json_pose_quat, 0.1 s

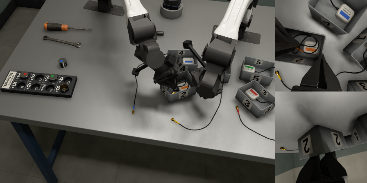R 450 122 38, -10 75 -65, -99 -6 9, 15. L 415 188 49, -20 -17 -97, -64 76 0, 2. Camera 1133 224 851, -59 -20 -78, -32 95 -1
{"right": {"position": [0.450, 0.122, 0.038], "rotation": [0.254, -0.650, 0.636, 0.329], "gripper": 0.015}, "left": {"position": [0.415, 0.188, 0.049], "rotation": [0.124, 0.340, -0.931, 0.045], "gripper": 0.002}}

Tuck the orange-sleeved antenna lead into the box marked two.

{"right": {"position": [0.456, 0.094, 0.067], "rotation": [0.259, -0.634, 0.653, 0.324]}, "left": {"position": [0.416, 0.188, 0.049], "rotation": [0.124, 0.341, -0.931, 0.046], "gripper": 0.000}}
